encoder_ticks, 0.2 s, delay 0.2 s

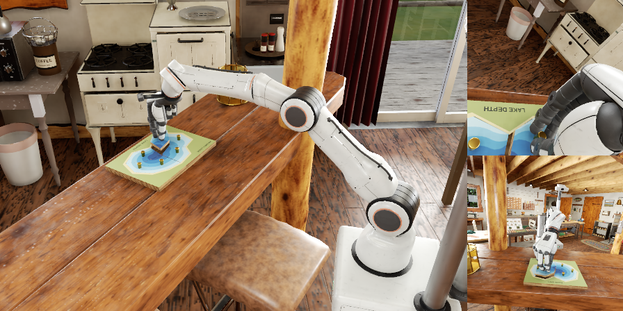R joints 16 45 50 -38 64 24, 831 -270 62, 2 5 -100, 65 -76 -2, 3, tips 21 53 177, 34 77 178, 9 78 178, -14 61 80, -31 59 73. Torso joints 589. Base. Camera 248 1023 895, 20 -81 -55, -97 -24 0
2236,2556,2621,1620,2775,2322,3,21,53,177,34,77,178,9,78,178,-14,61,80,-31,59,73,589,0,0,2048

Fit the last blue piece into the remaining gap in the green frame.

2233,2556,2623,1618,2774,2324,0,22,66,173,32,71,176,8,73,175,-14,62,79,-31,59,73,589,0,0,2048
